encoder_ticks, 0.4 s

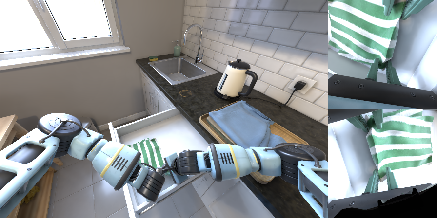R joints 76 29 -100 110 41 -55 -26, 381 -13 792, 23 37 -90, 82 42 38, 20. L joints 92 13 -123 115 48 -85 53, 330 87 793, 31 23 -92, -83 -41 -38, 20. Torso joints 482. Base. Head 0 42. Camera 143 0 1410, 74 0 -67, 0 -100 0
2908,2373,908,3295,2512,1417,1749,20,3093,2193,651,3360,2599,1076,2656,20,482,0,0,2048,2048,2525

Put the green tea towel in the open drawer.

2916,2384,901,3318,2505,1418,1763,30,3096,2187,656,3370,2609,1060,2663,30,482,0,0,2048,2048,2525
